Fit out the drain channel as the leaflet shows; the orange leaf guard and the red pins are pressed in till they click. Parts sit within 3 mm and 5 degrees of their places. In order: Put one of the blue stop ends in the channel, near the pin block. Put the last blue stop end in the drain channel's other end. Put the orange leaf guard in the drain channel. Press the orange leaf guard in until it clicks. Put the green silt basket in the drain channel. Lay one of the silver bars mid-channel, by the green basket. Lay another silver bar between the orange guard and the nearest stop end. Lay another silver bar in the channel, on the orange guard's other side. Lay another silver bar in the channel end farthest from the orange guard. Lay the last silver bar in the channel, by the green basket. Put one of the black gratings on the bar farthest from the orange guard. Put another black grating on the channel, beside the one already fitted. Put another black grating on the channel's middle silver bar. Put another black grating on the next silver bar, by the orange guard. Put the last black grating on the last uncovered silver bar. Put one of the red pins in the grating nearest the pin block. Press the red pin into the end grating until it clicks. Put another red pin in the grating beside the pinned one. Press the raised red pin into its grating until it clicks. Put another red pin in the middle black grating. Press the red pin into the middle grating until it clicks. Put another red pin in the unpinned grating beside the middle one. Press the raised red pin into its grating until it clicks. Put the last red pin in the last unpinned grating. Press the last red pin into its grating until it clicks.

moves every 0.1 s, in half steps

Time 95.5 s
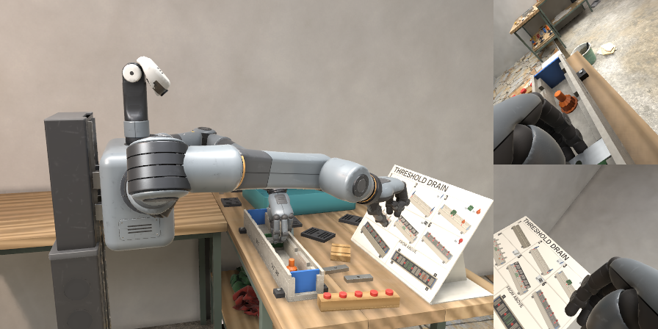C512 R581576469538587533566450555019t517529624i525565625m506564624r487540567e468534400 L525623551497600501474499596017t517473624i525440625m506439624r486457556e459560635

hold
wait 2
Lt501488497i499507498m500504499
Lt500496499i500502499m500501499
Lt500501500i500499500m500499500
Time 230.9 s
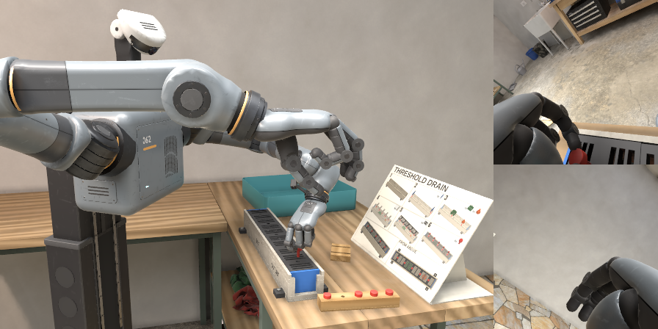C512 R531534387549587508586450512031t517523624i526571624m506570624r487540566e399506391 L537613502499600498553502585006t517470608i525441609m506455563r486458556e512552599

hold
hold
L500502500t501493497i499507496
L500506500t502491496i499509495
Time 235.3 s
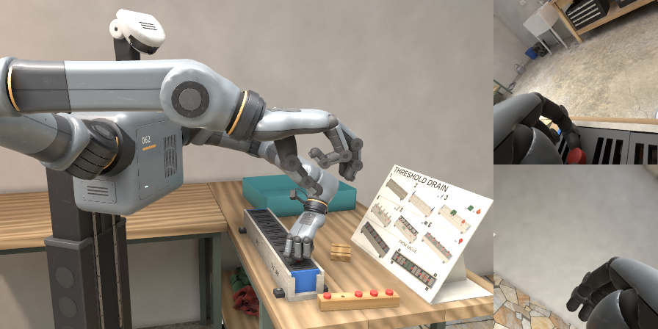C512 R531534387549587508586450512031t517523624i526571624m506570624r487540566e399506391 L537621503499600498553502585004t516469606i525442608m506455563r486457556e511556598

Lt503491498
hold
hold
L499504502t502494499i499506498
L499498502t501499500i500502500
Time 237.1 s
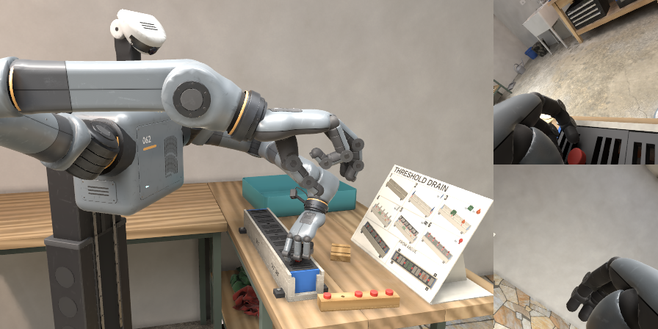C512 R531534387549587508586450512031t517523624i526571624m506570624r487540566e399506391 L537621503499600498553502585018t517477608i526431609m506456575r487460566e511556599

hold
L500498500
L500486500
L502474501
L503474505
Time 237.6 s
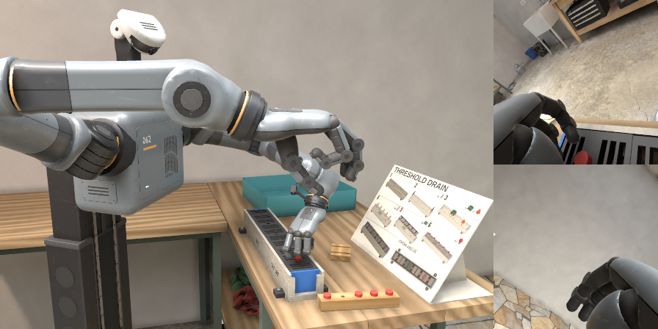C512 R531534387549587508586450512031t517523624i526571624m506570624r487540566e399506391 L537617503499600498553502585017t517477608i526431609m506456575r487460566e511555599

L508480509
L515490513503500500500
L520498517
L517506514
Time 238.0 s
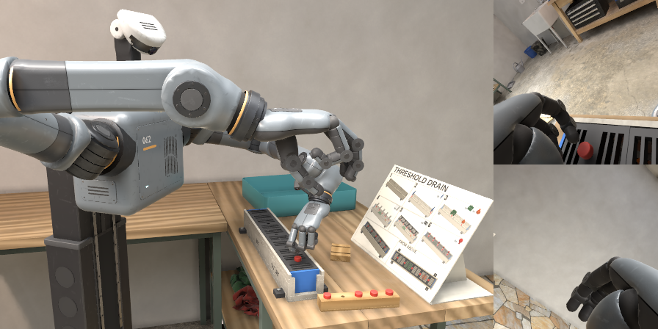C512 R531534387549587508586450512031t517523624i526571624m506570624r487540566e399506391 L540615506499600499553501585017t517477608i526431609m506456575r487460566e511553600

L509512511501500498500
L503516505
L500516500
L498516499
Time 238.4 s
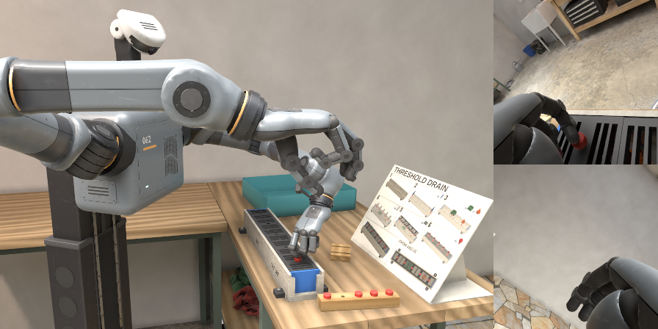C512 R531534387549587508586450512031t517523624i526571624m506570624r487540566e399506391 L541619507500600500553500585017t517477608i526431609m506456575r487460566e511554600

L500516500
L502520501
L502524501i500498502
L502526501
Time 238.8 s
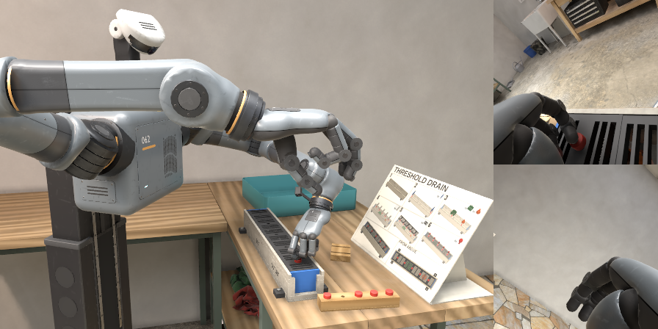C512 R530533387549587508586450512031t517523624i526571624m506570624r487540566e398506391 L541620507500600499553501585016t517477608i526433606m506456575r487460566e511555599

L502528504i500497503
L503528505i500496505
Li500495506
Li500494507
Li500493508
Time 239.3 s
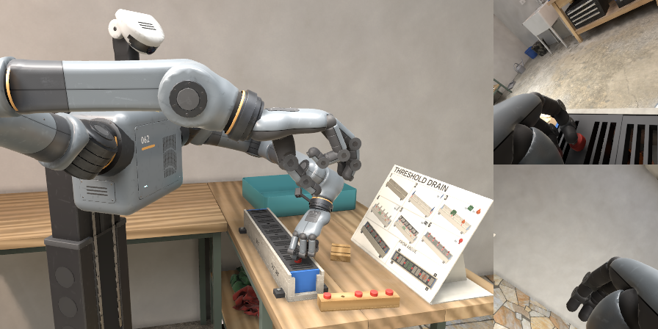C512 R530533387549587508586450512031t517523624i526571624m506570624r487540566e398506391 L540621506499600498553502585016t517477608i526433605m506456575r487460566e511556599

L503524505
L503516505i500492508
L503508505i501491508
L502500504e502486504
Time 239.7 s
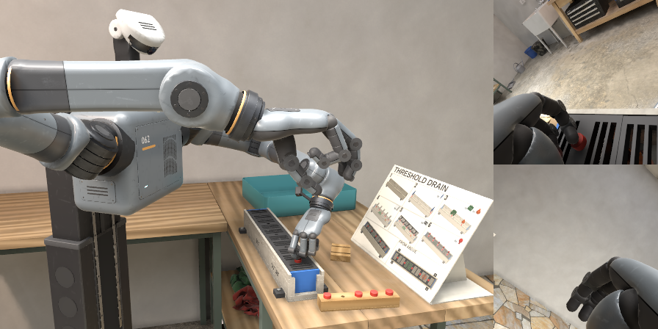C512 R530534387549587508586450512031t517523624i526571624m506570624r487540566e399506391 L541620507499600499553501585017t517477608i526432608m506456575r487460566e511556599

L500490503i501491506e503486503
L500474500e502484504
L505460494501498498500
L530460473500482500500i500504497
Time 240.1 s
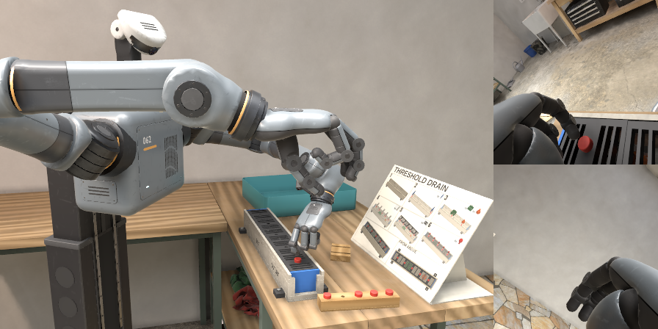C512 R531534387549587508586450512031t517523624i526571624m506570624r487540566e399506391 L541616507500600500552500585021t517477608i527423614m506456575r487460566e511552600

L556478453499464502500t500499500i500497497
L576506439497454500500i500502496
L584530432498450499500i499506497
L585538431498450499500t501496499i500504500m500500499r500500499
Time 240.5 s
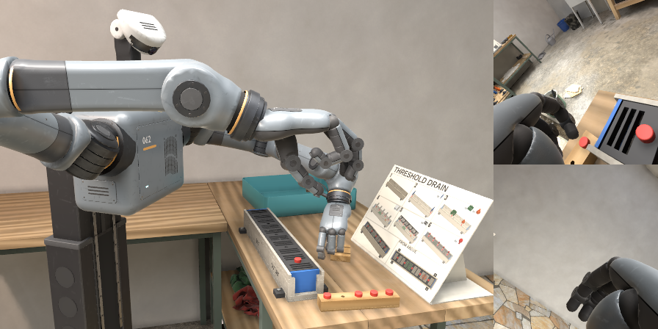C512 R531534387549587507586450512031t517523624i526571624m506570624r487540566e398506391 L557614495499600499523501597019t517476608i526426610m506456575r487460566e516555590

L581540432497450500500t500501500i500502499m500500499r500500501
L565542445498458499500t500499499i500505498r500500501e514518444
L548544459498468499500t501490497i499514493m500500498r500500498e510514454
L528540476497482497500t500501500i500502499m500500501r500500499
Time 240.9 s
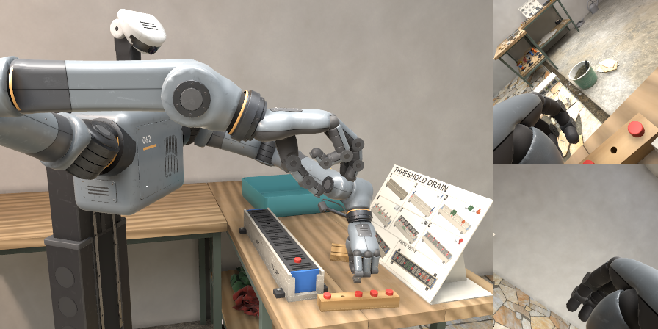C512 R531534387549587507586450512031t517523624i526571624m506570624r487540566e398506391 L571623483499600498492502600011t518473606i526435607m506456574r487460567e520559577

L511536491i500497502r500500501
L503520500500498497500t499506502r500500501
L502508501
hold
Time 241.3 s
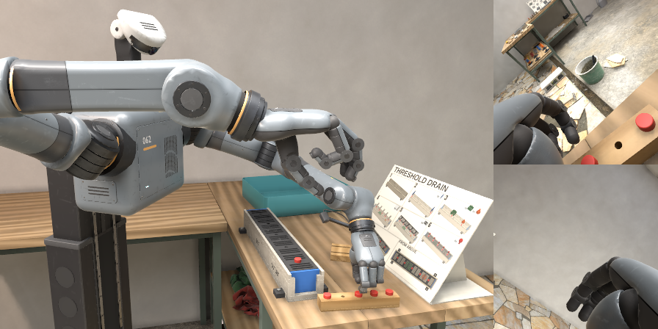C512 R531534387549587508586450512031t517523624i526571624m506570624r487540566e399506391 L573628481500600497489503599016t517476608i526432609m506456575r487460567e519562575

hold
hold
L499504502
L499508502
L500510500
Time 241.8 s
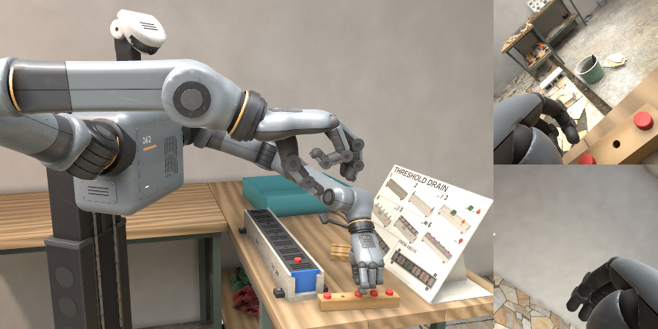C512 R531534387549587508586450512031t517523624i526571624m506570624r487540566e399506391 L573629482500600497489503599016t517476608i526432609m506456575r487460566e519562575

L500510500
L498510499
L498510499
L500510500
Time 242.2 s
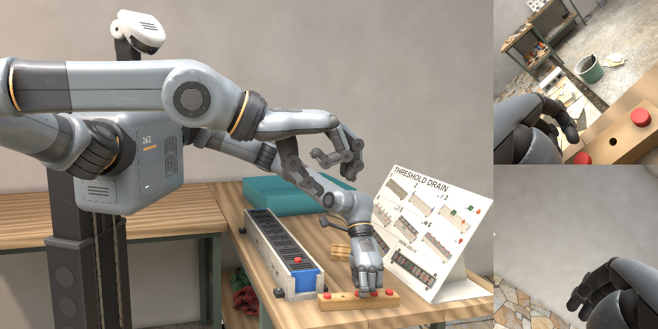C512 R531534387549587508586450512031t517523624i526571624m506570624r487540566e399506391 L573631481500600497489503599016t517476608i526432609m506456575r487460566e519563575

L502510501
L500510500
L500510500
L499510502
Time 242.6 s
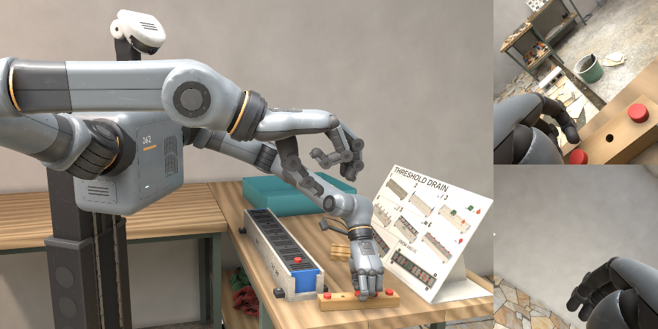C512 R531534387549587508586450512031t517523624i526571624m506570624r487540566e399506391 L573634481500600497489503599016t517476608i526432609m506456575r487460566e519564574

L499508502
L500498500
L500498500
hold
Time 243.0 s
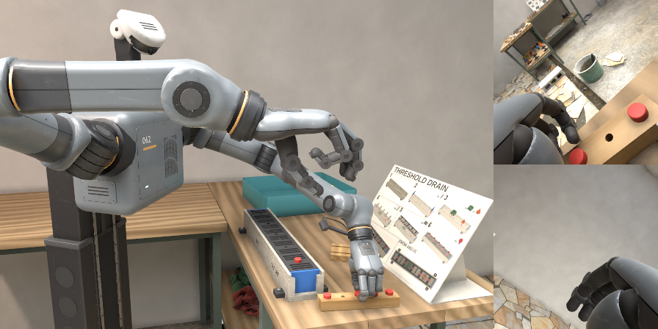C512 R531534387549587508586450512031t517523624i526571624m506570624r487540566e399506391 L573634481500600498489502599016t517476608i526432609m506456575r487460566e519564574

hold
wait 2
Lt500495500i499505500
hold
Li499505500
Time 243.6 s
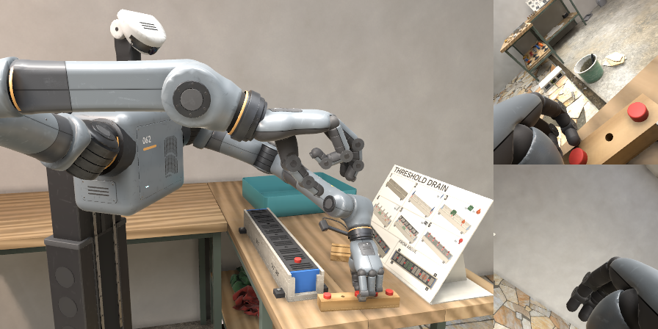C512 R531534387549587508586450512031t517523624i526571624m506570624r487540566e399506391 L573634481500600497489503599011t517473608i526435609m506456575r487460566e519564574

Lt500498500i499505500
Li499505500
Lt500498500i499505500
Lt500502500i500501500
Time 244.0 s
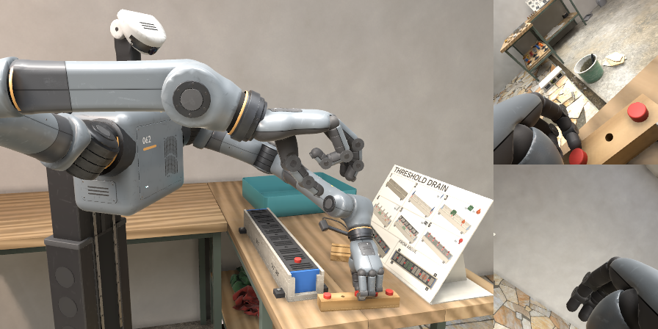C512 R531534387549587508586450512031t517523624i526571624m506570624r487540566e399506391 L573634481500600497489503599006t517471608i525440609m506456575r487460566e519564574

Lt501499499i500502498m500500499r500500499
Lt501496498i500504497m500500497r500500497
Li500503498
L500494500t501495499i500504499m500500497r500500497
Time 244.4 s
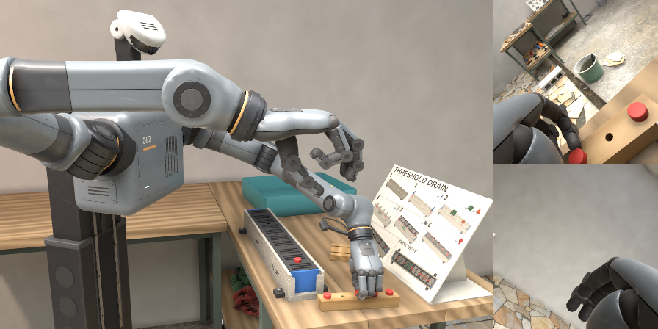C512 R531534387549587508586450512031t517523624i526571624m506570624r487540566e399506391 L573634482500600498489503599006t517471607i525441608m506456573r487460564e519564574

L499484502m500500497r500500497
L499472502i500505498m500500497r500500497
L500468500m500500497r500500497
L497454503500502500500
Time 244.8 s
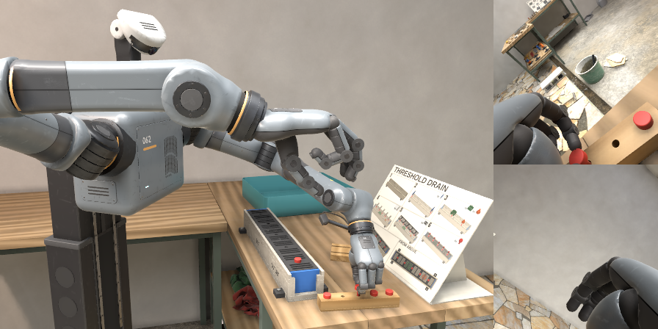C512 R531534387549587508586450512031t517523624i526571624m506570624r487540566e399506391 L573629482501600497489503599005t517470608i525441609m506456569r487460560e519562576

L492432509502506501500m500500497r500499497
L476422525500518500500
L452434551500538500500m500500497
L432454574502556501500t500496498m500500497r500499499
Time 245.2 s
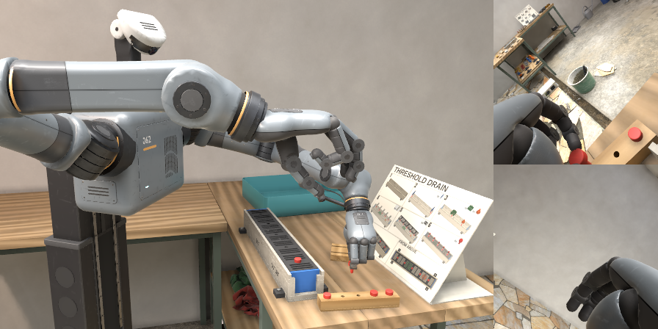C512 R531534387549587508586450512031t517523624i526571624m506570624r487540566e399506391 L567614487501600498504502600005t517470608i525441609m506456566r487459558e519556584

L423476584500564503500e480480557
L418488588500568503500e479482553
L418490588502568501500e476484550
L418490588502568501500e474482549
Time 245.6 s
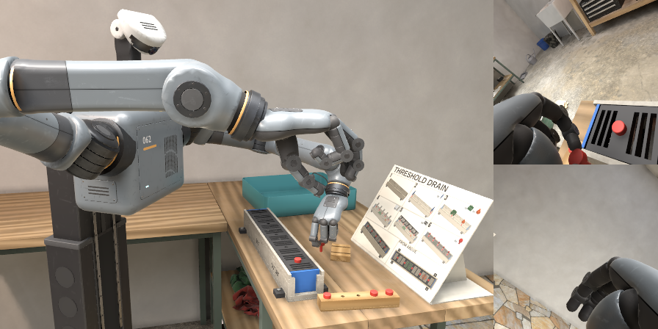C512 R531534387549587508586450512031t517523624i526571624m506570624r487540566e399506391 L550609506500600498551502586005t516470607i525441609m506456564r487458557e513552597

L419492586500566503500e475478545
L424498580500562503500e477484536
L439506566503552503500
L454518548503538503500
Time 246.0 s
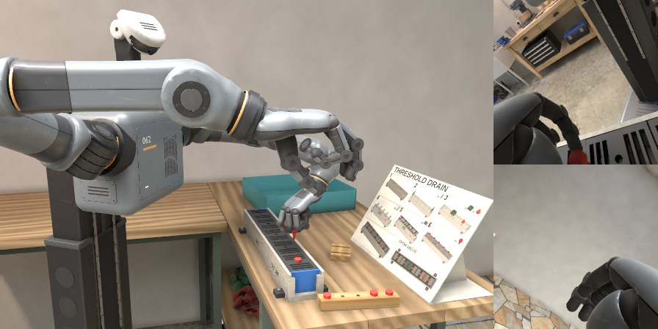C512 R531534387549587508586450512031t517523624i526571624m506570624r487540566e399506391 L534608523499600499583502556005t516470607i525441609m506456564r487458557e508548605

L475528526500520503500
L491528511500508503500
hold
L500504500
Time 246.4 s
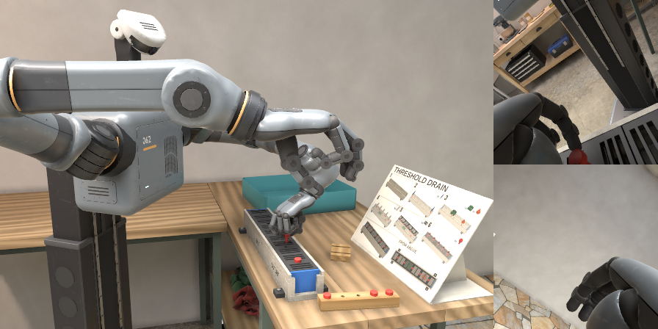C512 R531534387549587508586450512031t517523624i526571624m506570624r487540566e399506391 L530613526498600499588503547005t516470607i525441609m506456564r487458557e507549606

hold
hold
L498502499t502493498i499507497m500499500
L498506499t502491497i499509495r500499500
L499510502
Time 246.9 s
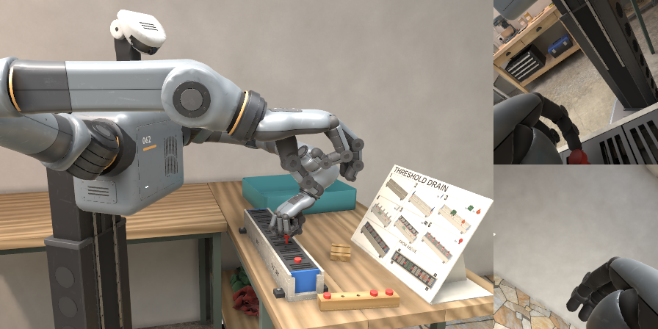C512 R531534387549587508586450512031t517523624i526571624m506570624r487540566e399506391 L530614526497600499588503547005t516470607i525442609m506455564r487458557e507550606

L499510502t502490497i499510495
L497508500r500500499
L500506500
L500506500
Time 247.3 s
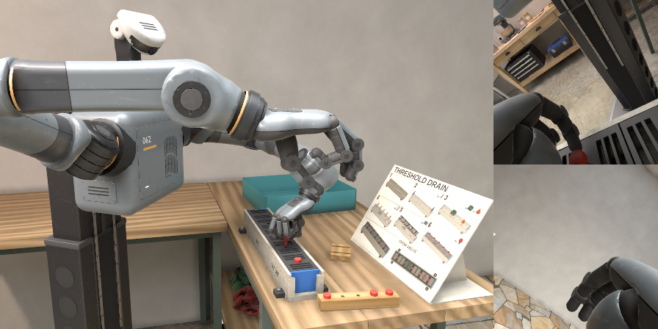C512 R531534387549587508586450512031t517523624i526571624m506570624r487540566e399506391 L530616526497600499588503547005t516470608i525442610m506455564r486457556e507551606

L500506500
L500506500
L500506500
L500508500
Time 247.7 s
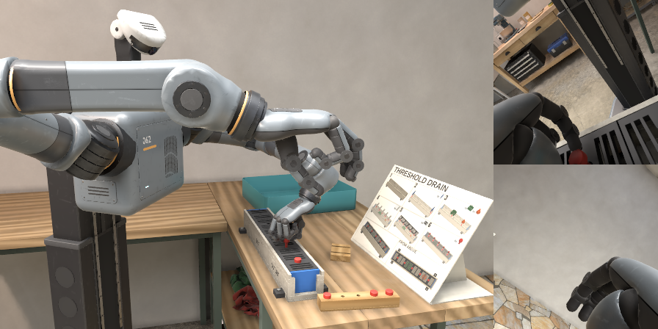C512 R531534387549587508586450512031t517523624i526571624m506570624r487540566e399506391 L530617526497600499588503547005t516470608i525442610m506455564r486457556e507551606

L500510500
L500510500
L500498500
hold
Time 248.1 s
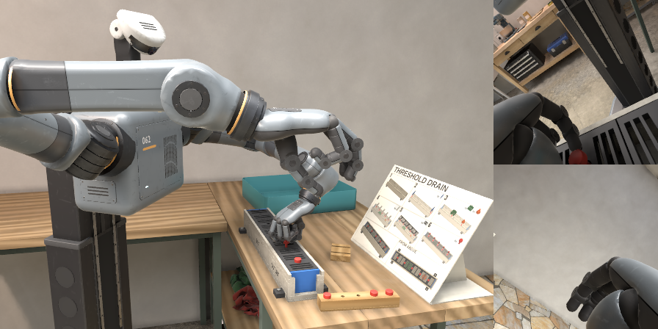C512 R531534387549587508586450512031t517523624i526571624m506570624r487540566e399506391 L530618526497600499588503547005t516470608i525442610m506455564r486457556e507552605

L500500500
hold
hold
hold
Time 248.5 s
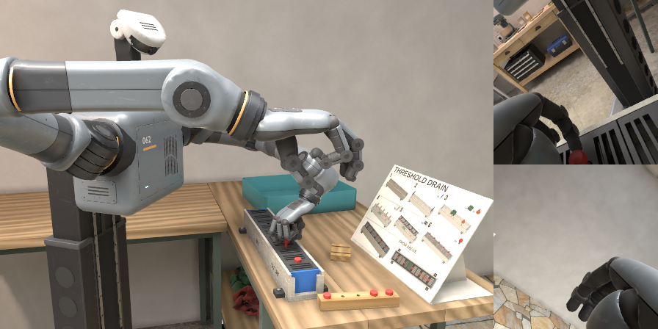C512 R531534387549587508586450512031t517523624i526571624m506570624r487540566e399506391 L530618526497600499588503547005t516470608i525442610m506455564r486457556e507552606

L499502502
L499506502
L500510500t503490496i499510494
L500512500
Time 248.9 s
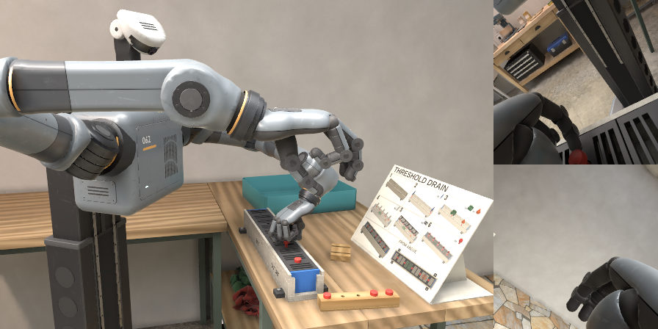C512 R531534387549587508586450512031t517523624i526571624m506570624r487540566e399506391 L530618526498600499588502547005t516470608i525442609m506455564r486457556e507552605

L500516500
L500518500
L500514500
L497514500
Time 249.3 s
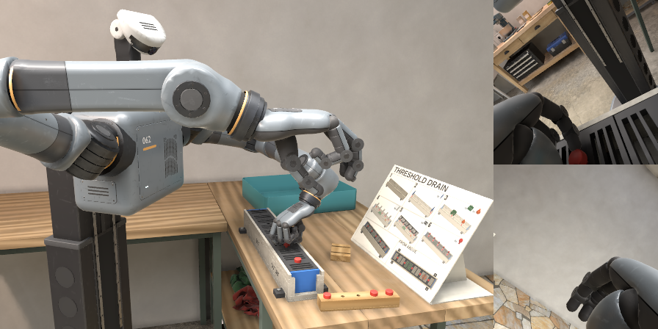C512 R531534387549587508586450512031t517523624i526571624m506570624r487540566e399506391 L530620526498600499588502547006t516470607i525442609m506455564r486457556e507553605

L497516500
hold
L502512501
hold
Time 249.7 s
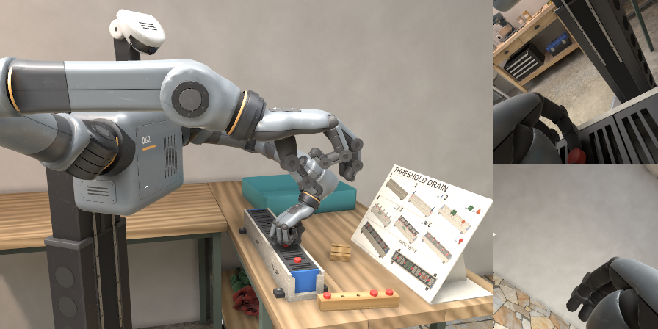C512 R531534387549587508586450512031t517523624i526571624m506570624r487540566e399506391 L530621526498600499588502547004t516469606i525442609m506455564r486457556e507553605

hold
L502500501
hold
L502502501
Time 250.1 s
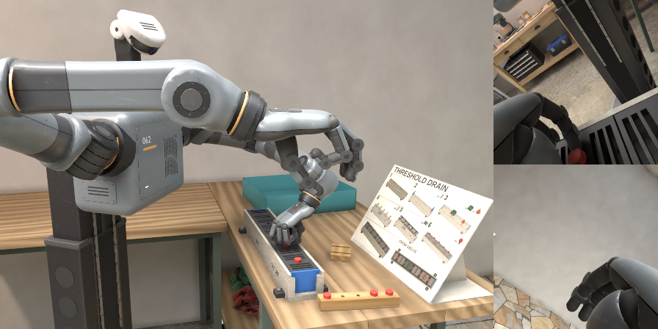C512 R531534387549587508586450512031t517523624i526571624m506570624r487540566e399506391 L530620526498600499588503547004t516469606i525442609m506455564r486457556e507553605

hold
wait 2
L500500503t502495499i499506497
L500498503t500499500i500501500
L503498503t500501500i500499500
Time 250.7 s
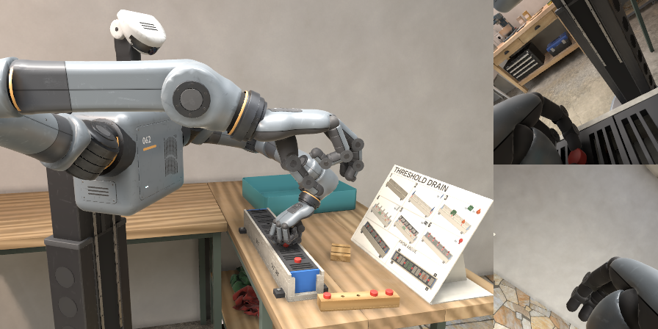C512 R531534387549587508586450512031t517523624i526571624m506570624r487540566e399506391 L530620526498600499588503547005t516469607i525442609m506455564r486457556e507553605

Lt500502500i500499500
Lt500503500i500498499
L502500501t500503500i500498499
Lt501507500i501490499m500501504r500501503
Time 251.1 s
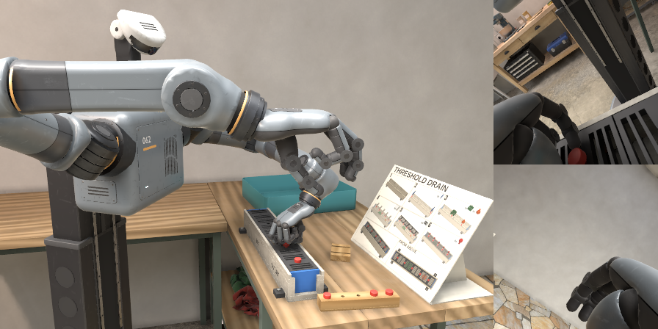C512 R531534387549587508586450512031t517523624i526571624m506570624r487540566e399506391 L530620526497600499588503547009t516472607i525438609m506455564r486457556e507553605

Li501489499m500501507r500502506
Lt501503501i501493500m500501507r500503507
Li500499501m500500506r500501506
Lm500500504r500500505
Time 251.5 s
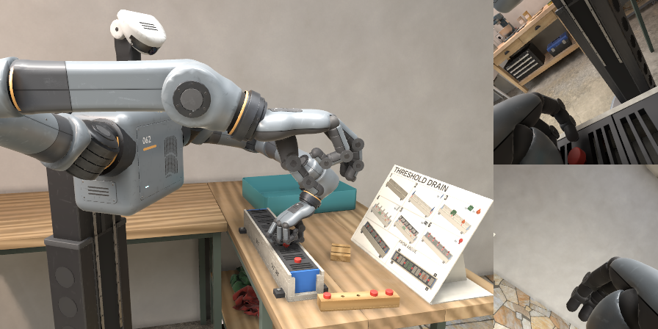C512 R531534387549587508586450512031t517523624i526571624m506570624r487540566e399506391 L530620526497600499588503547018t517477607i526429609m506456572r487460563e507553605

L500498500i500501500m500500503
hold
hold
hold
